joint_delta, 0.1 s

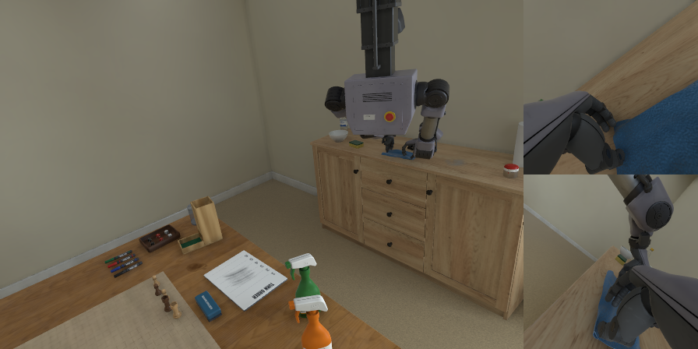R joints 19 -8 80 39 -74 -65, 551 -60 877, 12 25 -96, 42 86 27, 34, tips 15 23 124, 23 71 125, 5 71 126, -11 40 66, -27 38 60. L joints 39 -17 39 -20 -42 4, 678 79 866, 2 6 -100, -98 20 -1, 37, tips 15 -20 124, 23 -72 125, 5 -72 125, -11 -40 66, -27 -38 60. Torso joints 552. Base. Camera -1592 -294 1737, 78 49 -39, 47 -87 -16

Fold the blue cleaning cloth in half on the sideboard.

R498501501501500500501t500499500i500500500m500500500r500500500l500500500 L498500500500501499499t500499500i500501500m500500500r500500500l500500499 B500500500
